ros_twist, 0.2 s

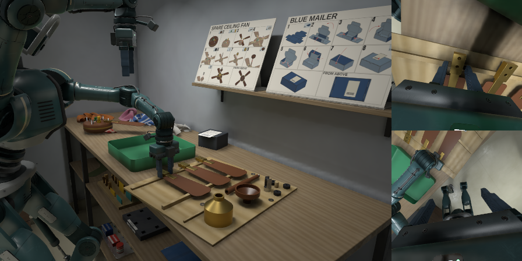R 405 -99 423, 0 0 -100, 0 -100 0, 110. L 510 9 29, 0 -1 -100, 79 62 0, 40. Base. Camera 521 -1007 477, 10 96 -26, 99 -10 1

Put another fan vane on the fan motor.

right_twist: {linear: {x: 0.000, y: 0.000, z: 0.000}, angular: {x: 0.00, y: 0.00, z: 0.00}}
right_gripper: {position: 0.110}
left_twist: {linear: {x: -0.001, y: -0.001, z: -0.003}, angular: {x: 0.00, y: 0.00, z: 0.00}}
left_gripper: {position: 0.000}
cmd_vel: {linear: {x: 0.000, y: 0.000}, angular: {z: 0.00}}
